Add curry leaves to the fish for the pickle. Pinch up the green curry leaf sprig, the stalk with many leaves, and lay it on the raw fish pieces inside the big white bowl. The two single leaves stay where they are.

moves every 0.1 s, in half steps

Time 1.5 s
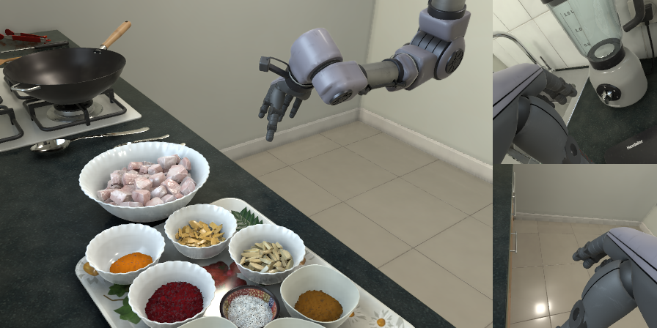C531 R516609478471596496497503600096t515488623i526605624m505606625r484606622l460602603e603572492 L579564260488599493522510597096t515512623i526395624m505394625r484394622l460398603e640562336

hold
Rm500498500
Rm500481499r501490501l500498501
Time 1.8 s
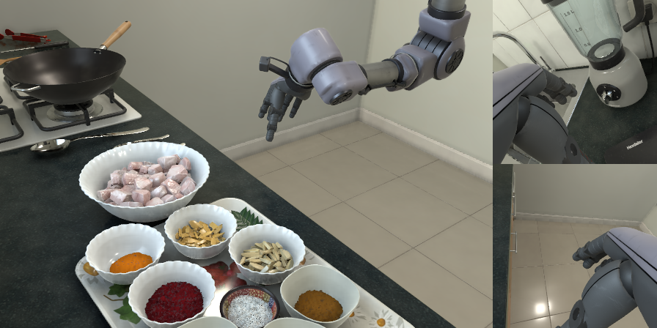C531 R516609478471596496497503600096t515488623i526605624m505605625r484606622l460602603e603572492 L579564260488599493522510597096t515512623i526395624m505394625r484394622l460398603e640562336

Rm500456485r504458494l505476507
Rm500445462r505437467l511447495
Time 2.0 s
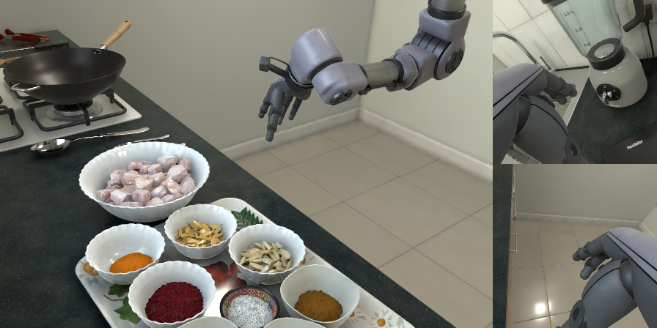C531 R516609478471596496497503600086t515488623i526605624m505572617r487577620l464587609e603572492 L579564260488599493522510597096t515512623i526395624m505394625r484394622l460398603e640562336

Ri500499500m500459456r503449447l512440467
Rm500482469r501478457l507462454
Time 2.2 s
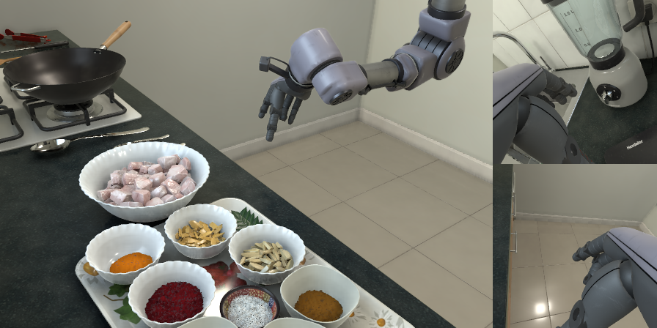C531 R516609478471596496497503600072t515488623i526604625m505545585r489540580l473540586e603572492 L579564260488599493522510597096t515512623i526395624m505394625r484394622l460398603e640562336

Rr500496479l501490466
Ri500501500m500499494r500499493l499502485
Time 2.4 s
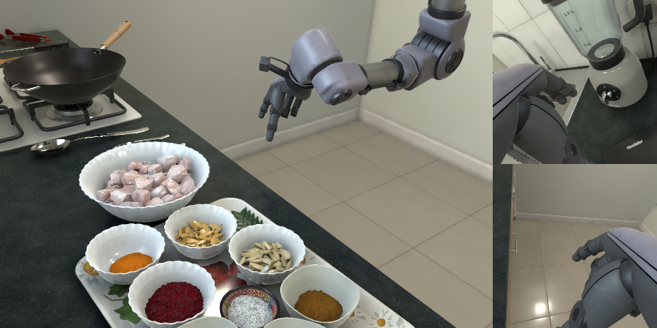C531 R516609478471596496497503600071t515488623i526604625m505543578r489539570l473537564e603572492 L579564260488599493522510597096t515512623i526395624m505394625r484394622l460398603e640562336

Ri500499501m500500495r500500495l500501494
R501502496500496498500t500503501i499492501l500500496
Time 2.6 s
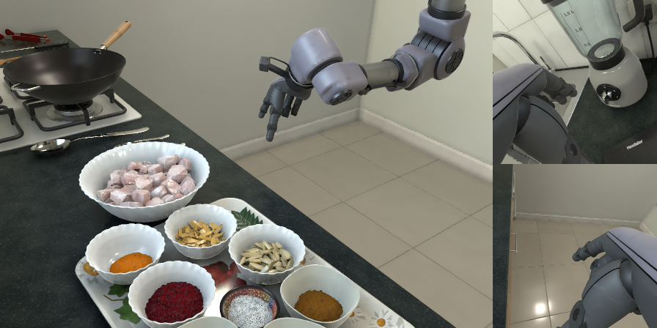C531 R516609478471596496497503600071t515488623i526604625m505543575r489539567l473538561e603572492 L579564261488599493522510597096t515512623i526395624m505394625r484394622l460398603e640562336

R501504487497492497500t500507501i499488501
R502508479495486495500t500510501i499488500
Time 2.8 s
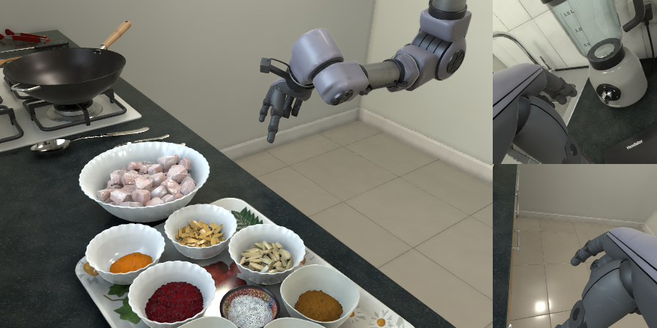C531 R516610477473596494494505600061t515493624i525595626m505543574r489540566l473538560e603572491 L579564261488599493522510597096t515512623i526395624m505394625r484394622l460398603e640562336

R502508473492480491500t500511501i499490500
R505510466490474490500t500510500i499490500
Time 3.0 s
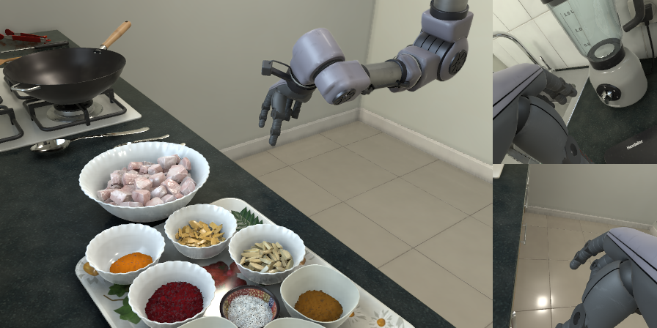C531 R517611474477597489486508599051t515500625i524588626m505543574r489540566l473538559e604572490 L579564260488599493522510597096t515512623i526395624m505394625r484394622l460398603e640562336

R505512458488472490500t500511500i499490500
R507512454488468490500t500511500i500495500
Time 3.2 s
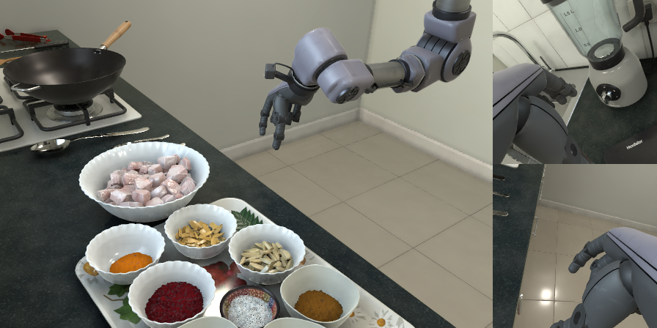C531 R518612469482597483476513596041t515506625i524582626m505543574r489540566l473538559e605573489 L579564261488599493522510597096t515512623i526395624m505394625r484394622l460398603e640562336

R506510452488466490500t500505500i500499500
R507506454488466492500t500510500i499488499m500500499r500500499l500500499
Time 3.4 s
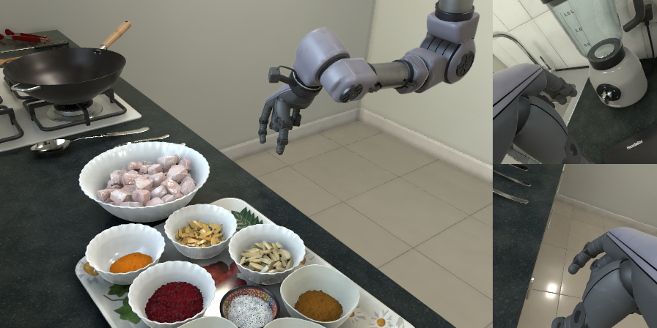C531 R519613464488596477465518592037t515510625i524581626m505543574r489540566l473538559e607573487 L579564261488599493522510597096t515512623i526395624m505394625r484394622l460398603e640562336

R508506451489466494500t500499500i500498500m500500501r500501500l500499500
R508504451489464496500t500501500m500500501
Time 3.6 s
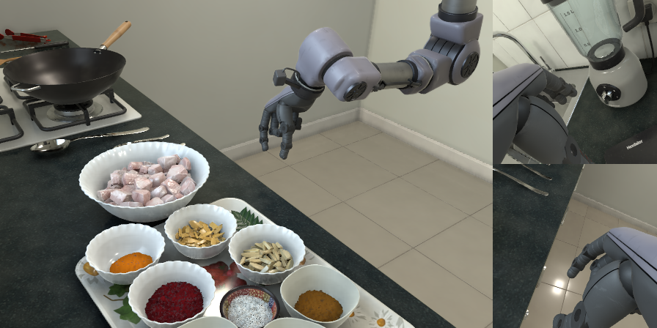C531 R520613458493596472454522586032t515512625i523576625m505543574r489540566l473537559e608573485 L579564261488599493522510597096t515512623i526395624m505394625r484394622l460398603e640562336

R506504452487464497500t500500499l500500501
R506502452487464499500t500502500
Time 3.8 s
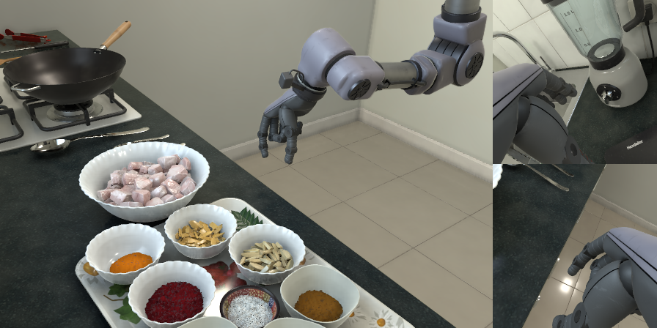C531 R520614453498594467444526578033t515513624i523579626m505543575r489541566l473537560e610573484 L579564261488599493522510597096t515512623i526395624m505394625r484394622l460398603e640562336

R506500452488464501500r500499500
R506498452490464502500
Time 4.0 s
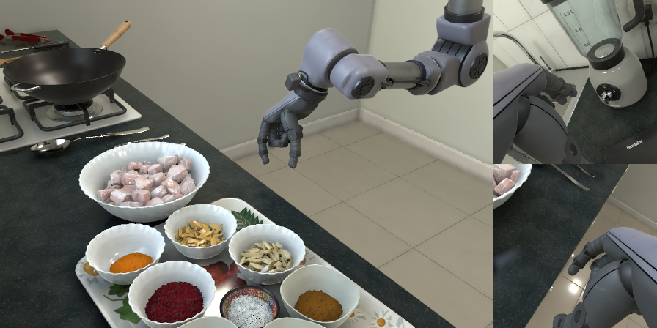C531 R521614448502593463434529569033t515513625i523579626m505543575r489540566l473538560e611573482 L579564260488599493522510597096t515512623i526395624m505394625r484394622l460398603e640562336

R504496452491464504500
R502494453489466504500
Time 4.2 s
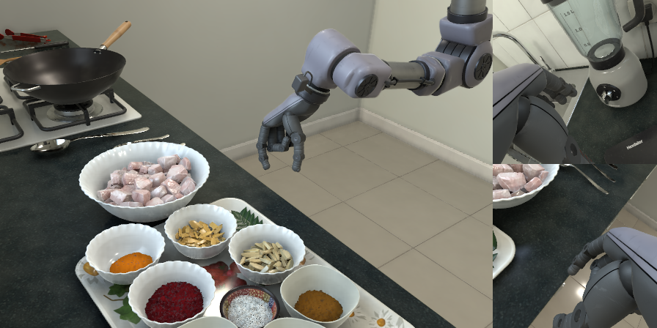C531 R522613443505592461425530559033t515514625i523579626m505543575r489540566l473538560e612573480 L579564260488599493522510597096t515512623i526395624m505394625r484394622l460398603e640562336

R504494452489464506500
R502494453490466508500
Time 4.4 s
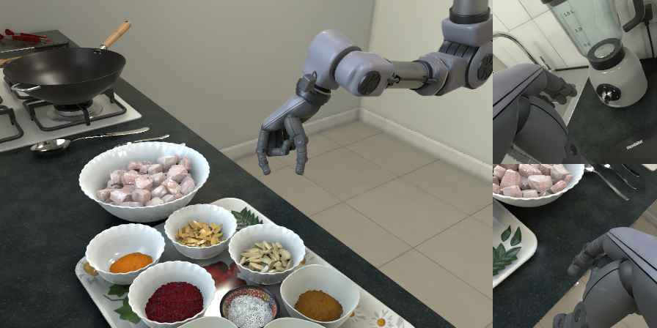C531 R522613438509591459418530548033t515514625i523579626m505543575r489540566l473538560e613573479 L579564261488599493522510597096t515512623i526395624m505394625r484394622l460398603e640562336

R502494453490466510500
R498492453490466512500
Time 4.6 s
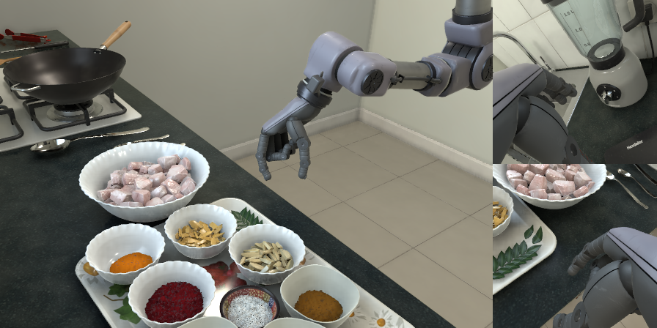C531 R522612433510590457411528537033t515514625i523579626m505543575r489540566l473538560e614573477 L579564260488599493522510597096t515512623i526395624m505394625r484394622l460398603e640562336

R498492453491466514500
R496494454491468516500
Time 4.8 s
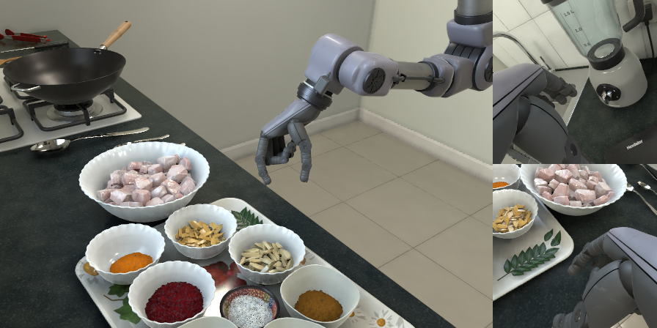C531 R522611428511589455406524525033t515514625i523579626m505543575r489540566l473538560e615573475 L579564261488599493522510597096t515512623i526395624m505394625r484394622l460398603e640562336

R494496454492468518500
R490498455492470518500
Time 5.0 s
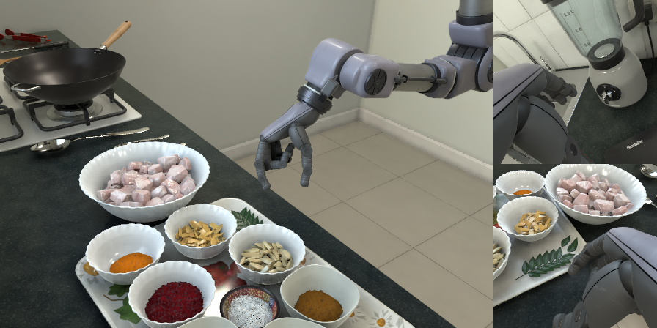C531 R521611423510588454403518513033t515514625i523579626m505543575r489540566l473538560e616573474 L579564260488599493522510597096t515512623i526395624m505394625r484394622l460398603e640562336

R487502456494472520500
R480510461494476520500
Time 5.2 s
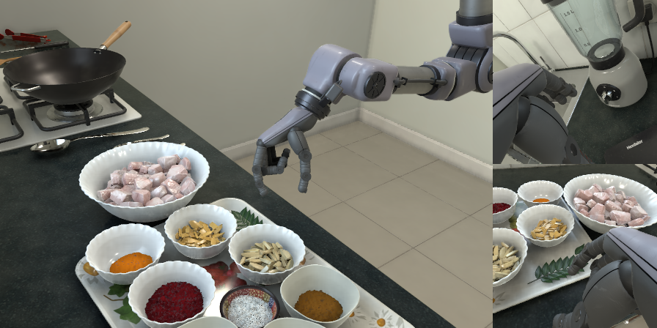C531 R520611419509588454401512504033t515514625i523579626m505543575r489540566l473538560e615573472 L579564261488599493522510597096t515512623i526395624m505394625r484394622l460398603e640562336

R475522469494480518500
R473528479496486511500
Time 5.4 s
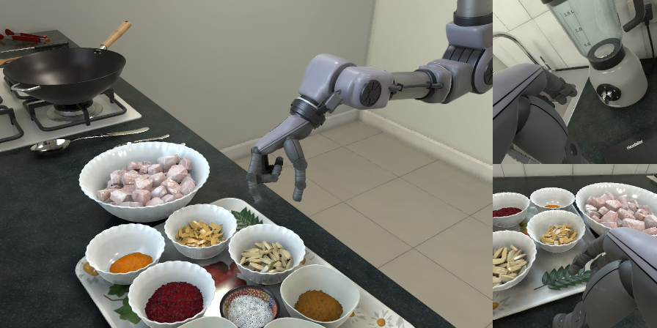C531 R517614415507588452400506497033t515514625i523579626m505543575r489540566l473538560e614573472 L579564261488599493522510597096t515512623i526395624m505394625r484394622l460398603e640562336

R475530489497492507500
R485520497498498502500
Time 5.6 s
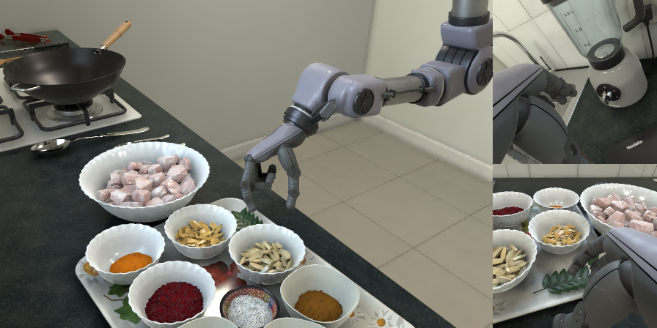C531 R515617414507587452400505494033t515514625i523579626m505543575r489540566l473538560e611574473 L579564260488599493522510597096t515512623i526395624m505394625r484394622l460398603e640562336

R494510501
hold
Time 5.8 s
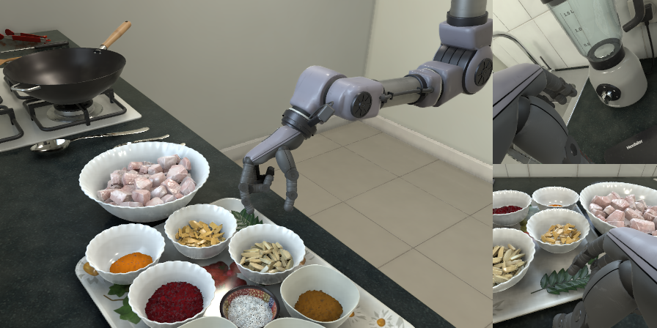C531 R514617415507587452400505495033t515514625i523579626m505543575r489540566l473538560e610574474 L579564261488599493522510597096t515512623i526395624m505394625r484394622l460398603e640562336

hold
Rt500499500
R500502500
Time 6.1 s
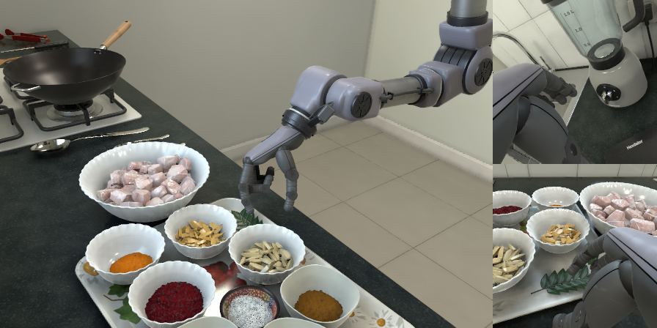C531 R514617415506587452400504495033t515513625i523579626m505543575r489540566l473538560e610574473 L579564261488599493522510597096t515512623i526395624m505394625r484394622l460398603e640562336

R498506498
R495508497
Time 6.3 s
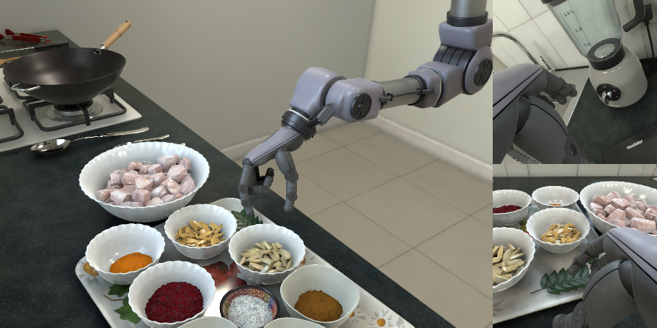C531 R514618414507587452400505495033t515513625i523579626m505543575r489540566l473538560e610574473 L579564260488599493522510597096t515512623i526395624m505394625r484394622l460398603e640562336

R495508495
R495508497
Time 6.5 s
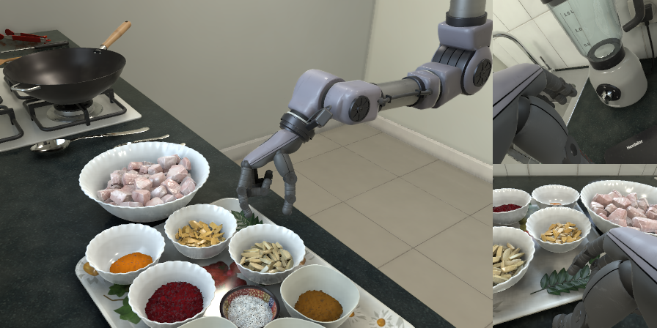C531 R513619414507587452400505495033t515513625i523579626m505543575r489540566l473538560e609574473 L579564261488599493522510597096t515512623i526395624m505394625r484394622l460398603e640562336

R495508497
R495508497
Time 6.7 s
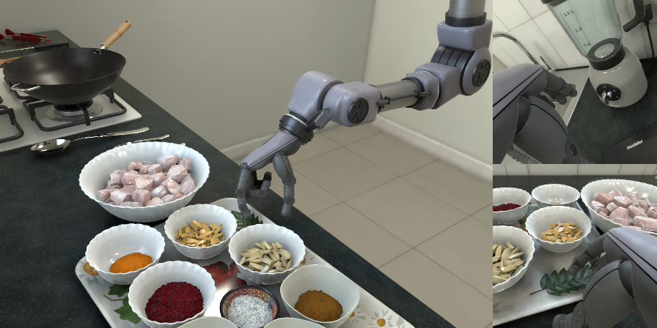C531 R513620414507587452400505495033t515513625i523579626m505543575r489540566l473538560e609574473 L579564261488599493522510597096t515512623i526395624m505394625r484394622l460398603e640562336

R495508495
R495508497
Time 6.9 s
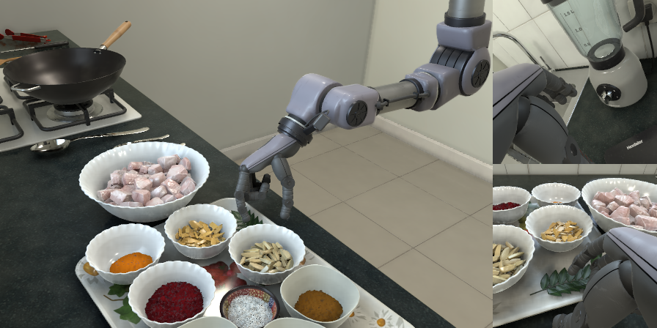C531 R512620413507587452400505495033t515513625i523579626m505543575r489540566l473538560e608574472 L579564260488599493522510597096t515512623i526395624m505394625r484394622l460398603e640562336

R495508497
R495510497
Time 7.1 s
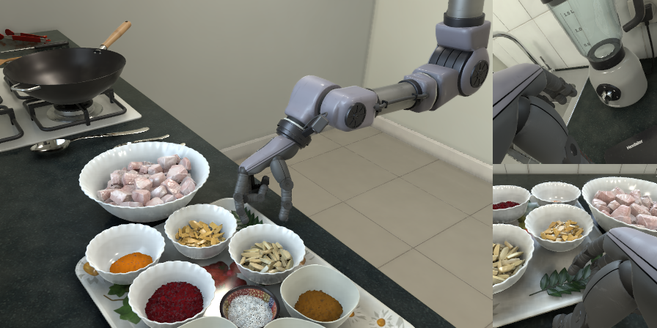C531 R512621413507587452400505495033t515513625i523579626m505543575r489540566l473538560e607574472 L579564261488599493522510597096t515512623i526395624m505394625r484394622l460398603e640562336

R495510497
R496508499
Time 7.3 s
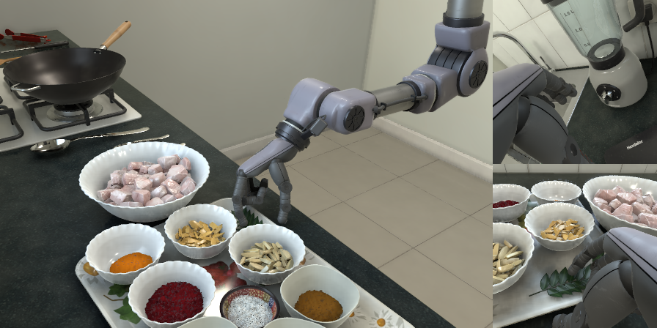C531 R511622413506587452400505495033t515513625i523579626m505543575r489540566l473538560e607574472 L579564260488599493522510597096t515512623i526395624m505394625r484394622l460398603e640562336

R496508499
R496510499
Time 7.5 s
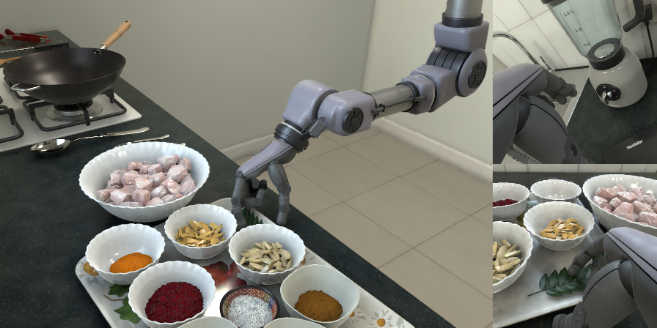C531 R511623413507587452400505495033t515513625i523579626m505543575r489540566l473538560e606574472 L579564261488599493522510597096t515512623i526395624m505394625r484394622l460398603e640562336

R496510499
R502500500i500501500
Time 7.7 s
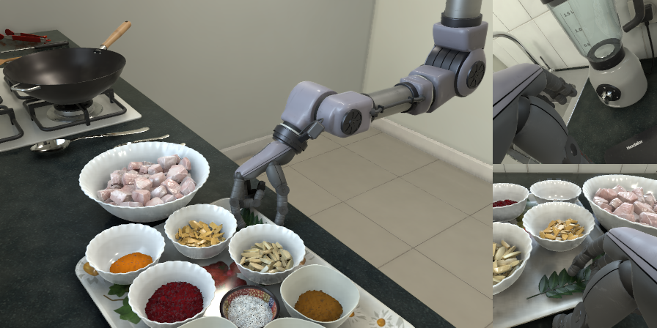C531 R510623412506587451400504495033t515513625i523578625m505543575r489540566l473538560e606574472 L579564260488599493522510597096t515512623i526395624m505394625r484394622l460398603e640561336

Ri500502500
Ri500502500
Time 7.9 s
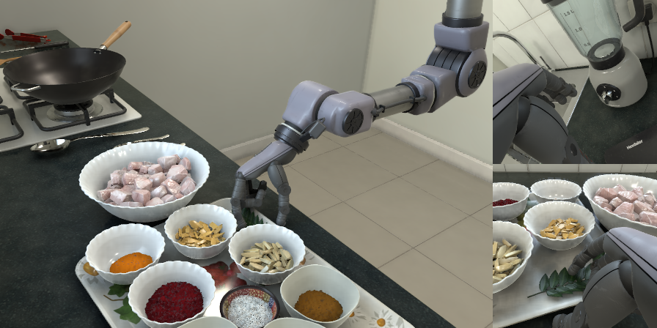C531 R511623412506587452400504495034t515513625i523580625m505543575r489540566l473538560e606574472 L579564261488599493522510597096t515512623i526395624m505394625r484394622l460398603e640562336

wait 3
R500500502t500502500
R505500505i500498500
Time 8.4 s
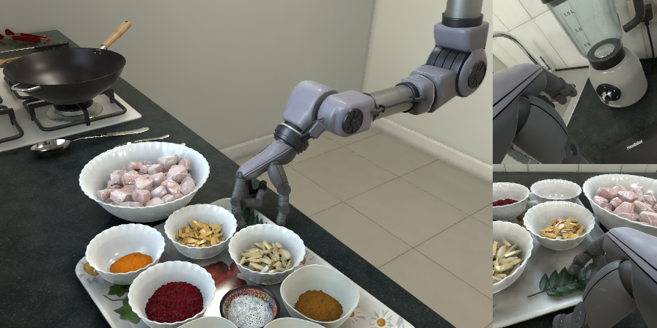C531 R511623413506587452400504495033t515514625i524580625m505543575r489540566l473538560e606574472 L579564260488599493522510597096t515512623i526395624m505394625r484394622l460398603e640562336

R510500508t500506499i499493499m500500498r500501498l500500498
R515502511t500508499i499491499m500500497r500500497l500500497
